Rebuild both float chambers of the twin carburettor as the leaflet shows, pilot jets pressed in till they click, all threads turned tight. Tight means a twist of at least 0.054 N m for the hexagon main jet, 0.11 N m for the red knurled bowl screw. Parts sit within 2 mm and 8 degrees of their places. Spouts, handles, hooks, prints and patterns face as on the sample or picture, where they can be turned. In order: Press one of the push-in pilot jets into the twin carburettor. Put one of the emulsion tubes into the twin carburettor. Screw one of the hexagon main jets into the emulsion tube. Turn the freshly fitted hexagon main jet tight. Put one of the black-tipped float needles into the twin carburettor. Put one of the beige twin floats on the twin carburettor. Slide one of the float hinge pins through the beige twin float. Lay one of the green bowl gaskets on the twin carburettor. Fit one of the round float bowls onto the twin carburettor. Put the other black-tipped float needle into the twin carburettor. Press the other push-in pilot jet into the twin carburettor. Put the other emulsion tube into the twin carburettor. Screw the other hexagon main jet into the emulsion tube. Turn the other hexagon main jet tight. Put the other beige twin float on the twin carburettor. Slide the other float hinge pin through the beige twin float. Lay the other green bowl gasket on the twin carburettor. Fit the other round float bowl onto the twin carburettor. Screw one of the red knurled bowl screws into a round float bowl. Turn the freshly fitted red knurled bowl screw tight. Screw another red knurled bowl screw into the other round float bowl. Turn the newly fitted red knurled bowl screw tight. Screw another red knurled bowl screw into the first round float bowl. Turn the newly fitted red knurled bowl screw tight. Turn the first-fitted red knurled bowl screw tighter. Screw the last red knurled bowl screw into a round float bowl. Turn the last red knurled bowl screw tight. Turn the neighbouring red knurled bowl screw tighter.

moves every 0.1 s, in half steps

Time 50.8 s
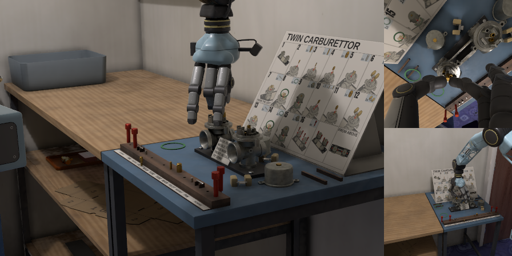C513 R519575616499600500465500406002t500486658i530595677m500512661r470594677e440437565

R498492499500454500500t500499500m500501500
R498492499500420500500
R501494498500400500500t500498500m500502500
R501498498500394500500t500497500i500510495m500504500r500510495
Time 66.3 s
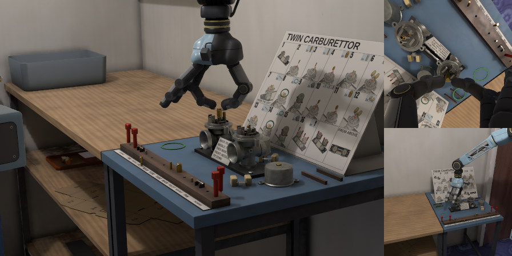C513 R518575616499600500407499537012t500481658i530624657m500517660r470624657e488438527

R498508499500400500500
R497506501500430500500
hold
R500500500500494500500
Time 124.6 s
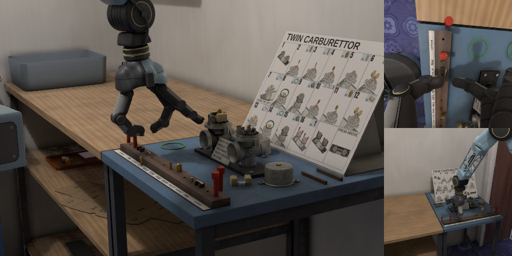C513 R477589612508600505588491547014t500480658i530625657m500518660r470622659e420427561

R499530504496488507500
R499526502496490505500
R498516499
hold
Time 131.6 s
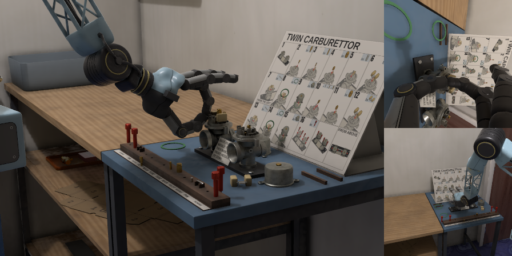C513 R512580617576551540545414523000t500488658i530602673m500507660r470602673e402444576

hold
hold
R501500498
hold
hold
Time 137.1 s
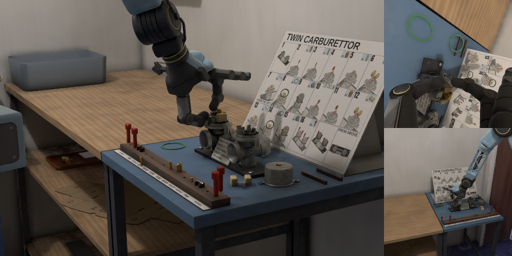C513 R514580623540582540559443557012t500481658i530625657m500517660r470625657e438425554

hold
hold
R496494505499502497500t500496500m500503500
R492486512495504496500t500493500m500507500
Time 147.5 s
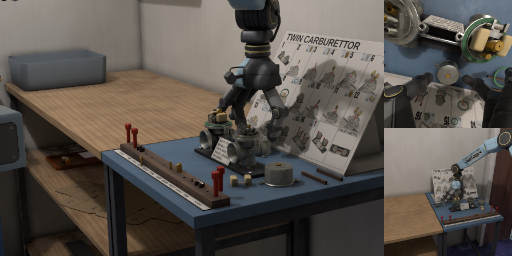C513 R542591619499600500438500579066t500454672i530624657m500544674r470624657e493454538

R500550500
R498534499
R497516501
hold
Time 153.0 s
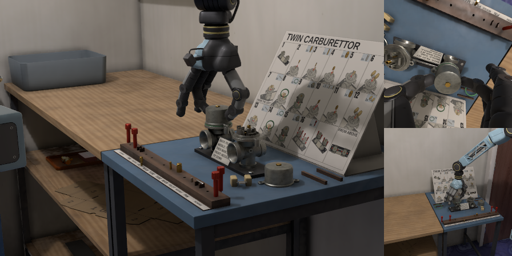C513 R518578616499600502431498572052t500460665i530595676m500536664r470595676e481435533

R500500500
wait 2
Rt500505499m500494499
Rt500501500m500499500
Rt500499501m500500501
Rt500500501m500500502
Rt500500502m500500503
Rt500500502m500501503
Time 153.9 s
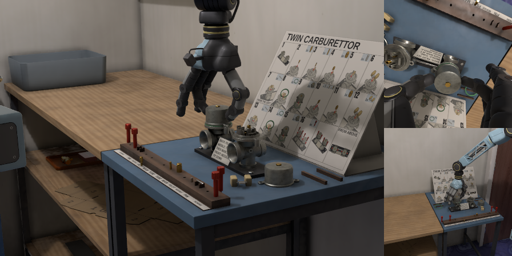C513 R518578616499600502431498572056t500459666i530595676m500538666r470595676e481435533

Rt500497506m500504507
Rt500497506m500504507
Rt500498503i500505498m500502504r500505497
Ri500515492m500500501r500516491
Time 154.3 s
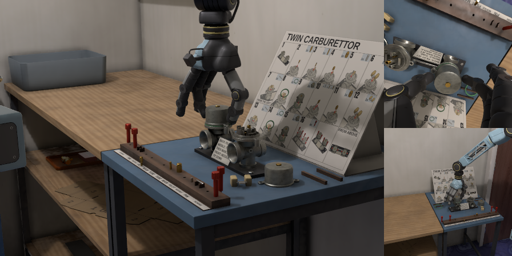C513 R518578616499600502431498572064t500455673i530597675m500542674r470597675e481435533

R500498500t500501498i500517491m500500499r500520488
R500490500t500499498i500516490r500519488
R501478498i500514490m500501500r500515489
R501468498i500512491m500501500r500509493
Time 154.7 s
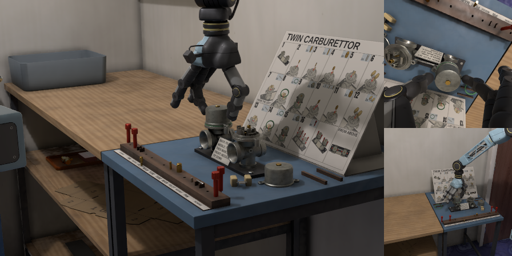C513 R518575616499600502431498572064t500455671i530617663m500543673r470620661e481435532

R500468500i500509493r500506495
hold
Rr500502498
Ri500501499
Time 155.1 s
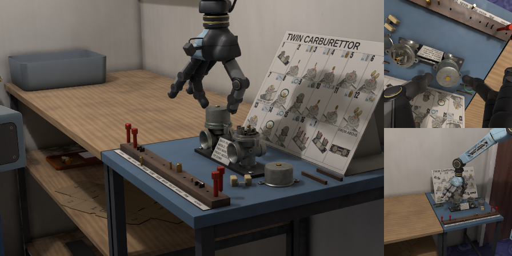C513 R518572616499600502431498572065t500454671i530624658m500543673r470624657e480433531

hold
R499498497t500502497m500499498
R499490491500504500500t500506492m500495493
R496480480500510500500t500509488m500492488
R487474450500524500500t500510490m500490490
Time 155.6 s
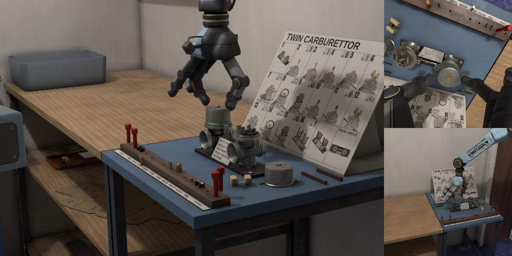C513 R517571615499600502433498574054t500460664i530625657m500537666r470624657e478431530

R478478419500538500500t500508494m500490494
R473488395500548500500m500490498
R471500388497554501500t500503499m500491499
R472512386497554501500t500503501m500490500
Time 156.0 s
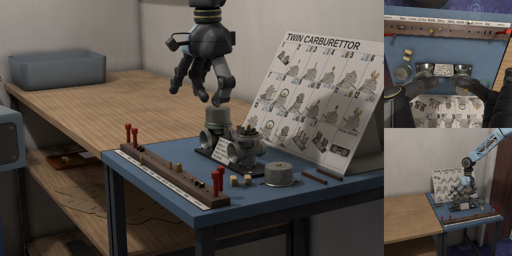C513 R512568596500600502458498591033t500469656i530625657m500526660r470624657e470420521

R471520388497554501500t500505502m500495500
R471528390497552501500t500508501m500495500
R472538392497550501500t500510500m500496500
R474552399497548501500t500500499m500497499r500500501
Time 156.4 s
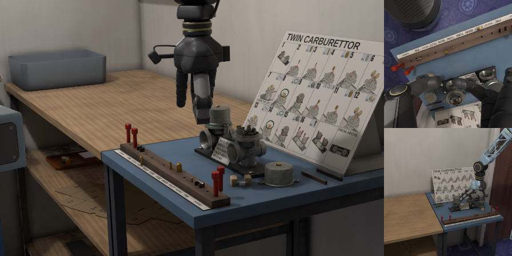C513 R507574574500600501494499600020t500475658i530625657m500519660r470624657e464413515

R475562408499544502500t500501498i500496504m500493497r500498502
R480572426499534502500t500500499i500500499m500499500r500500501
R486576447497524501500t500504501i500501499
R492562472497514501500t500505501
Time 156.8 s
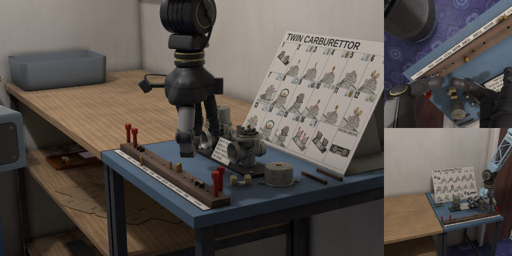C513 R502587559499600501519500598016t500477657i530623658m500516660r470624657e467415517

R497544489t500502500i500500501m500498499r500499501
R499520497t500502500i500500501m500501500r500500499
R500508500
Rr500501499
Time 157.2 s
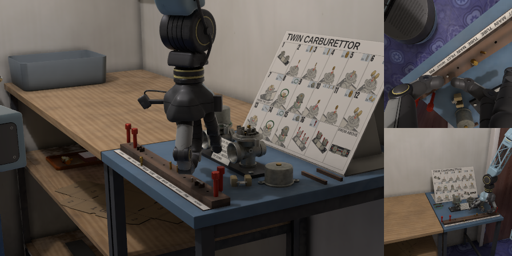C513 R502593557499600500522500598013t500480658i530624658m500516660r470623658e470419520

Rt500501500i500501499
hold
R500502500
R500510500
R503518499
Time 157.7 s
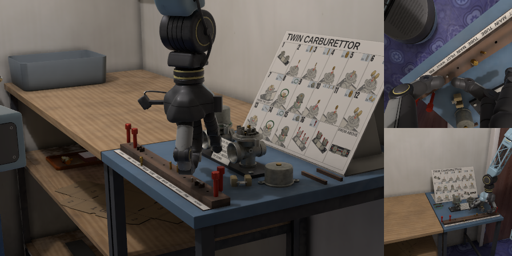C513 R502594557499600500522500598013t500480658i530625657m500517660r470625657e470419520

R503520499
R500516500
hold
hold
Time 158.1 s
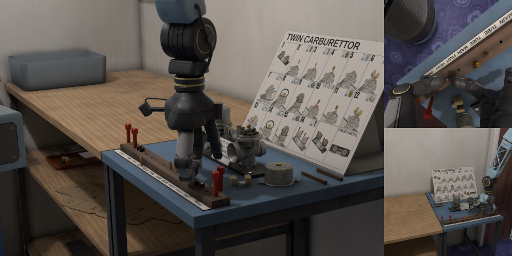C513 R502597557499600500522500598013t500480658i530625657m500517660r470625657e472421522

hold
Rt500501500m500499500
Rt500505500m500496500
Rm500495500
Rt500505500m500495500
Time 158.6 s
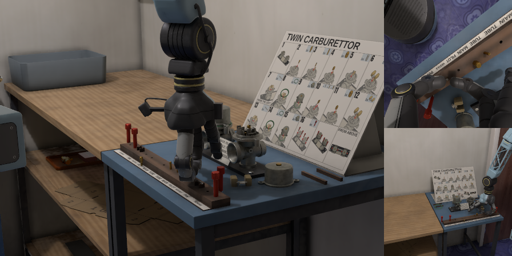C513 R502597557499600500522500598006t500484658i530625657m500513660r470625657e472421522

Rt500504500m500495500
Rt500504500m500495500
Rt500504500m500495500
Rt500504500
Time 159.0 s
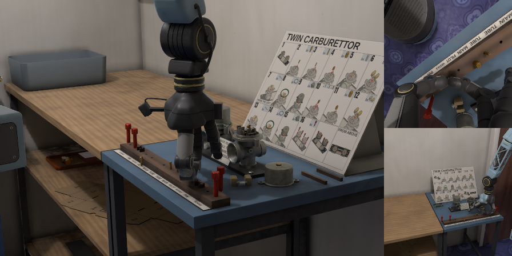C513 R502597557499600500522500598000t500488658i530625657m500509660r470625657e472421522

Rt500501499i500499501m500498499r500499501
Rt500502498i500494505m500496497r500494505
Ri500493506r500493506
Rt500503498i500492506m500495497r500492506
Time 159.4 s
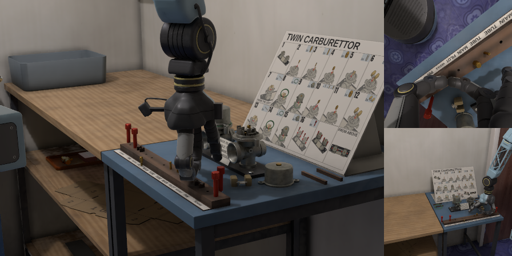C513 R502597557499600500522500598000t500488658i530619662m500509660r470619661e472421522

R500498500i500492506r500492506
R500492500i500492506r500492506
R500488500i500492505r500492505
R501482498i500492505r500492505
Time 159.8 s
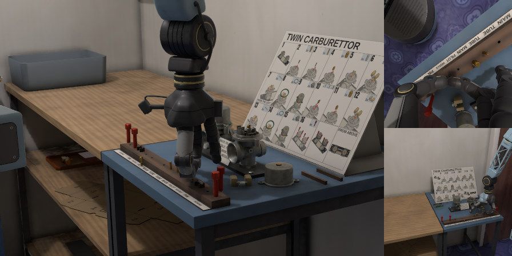C513 R502595557499600500522500598000t500488658i530609668m500509660r470609668e471420521

R501478498i500493504r500493504
R500482500i500495503r500495503
hold
hold
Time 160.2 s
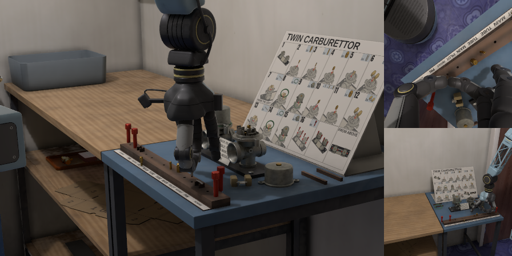C513 R502593557499600500522500598000t500488658i530604672m500509660r470604672e470418519

hold
Rr500499501
R500494500
R502482501500502500500
R507460504500514500500
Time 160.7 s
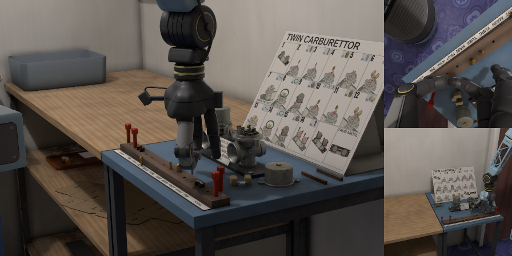C513 R502590557499600500523500597000t500488658i530603672m500509660r470603673e469418519

R515432513500536500500
R526416525500562500500
R534416536500586500500
R541432543500600500500
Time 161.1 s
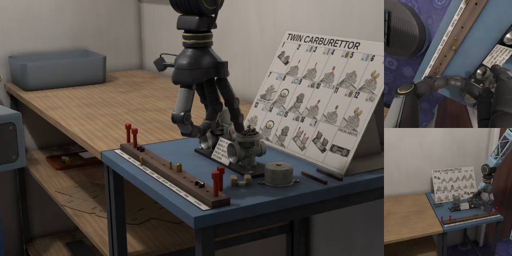C513 R508575562499600500564500577000t500488658i530603672m500509660r470603673e460411517

R542448545500604500500
R543460543500604500500
R543468543500604500500
R543476543500604500500
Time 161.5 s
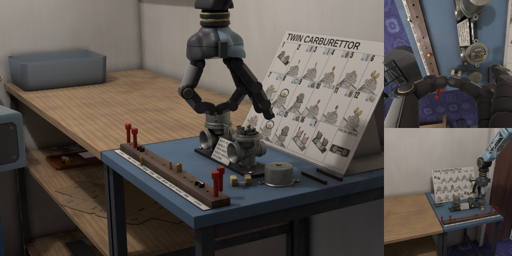C513 R516568570499600500597501523000t500488658i530603672m500509660r470603673e454412524

R543484543500604500500
R543490543500604500500
R543498543498604499500
R541508543498602499500
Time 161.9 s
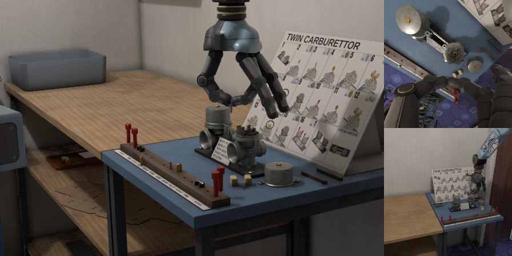C513 R525566580498600500583501445000t500488658i530603672m500509660r470603673e452417535

R538524539501596498500
R533536534501582498500
R522538522501554498500
R511532512501526498500
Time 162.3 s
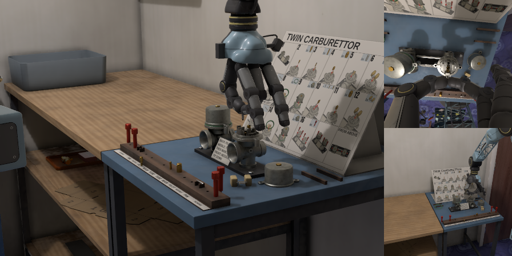C513 R531571585499600500549500413000t500488658i530603672m500509660r470603673e453425546

hold
hold
R500500500
hold
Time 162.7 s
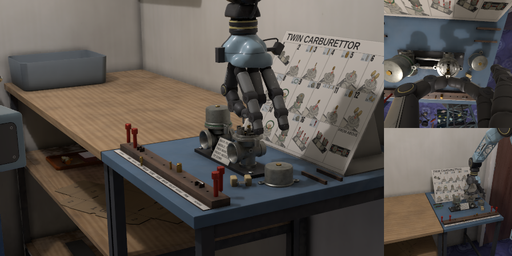C513 R531574586499600500546501411000t500488658i530603672m500509660r470603673e453427547

hold
R500508500
R501514498
R501520498
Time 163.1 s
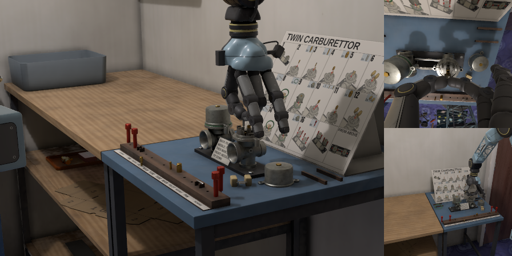C513 R531576586499600500546500411000t500488658i530603672m500509660r470603673e454427548

R501516498
R500512500
R500508500
hold
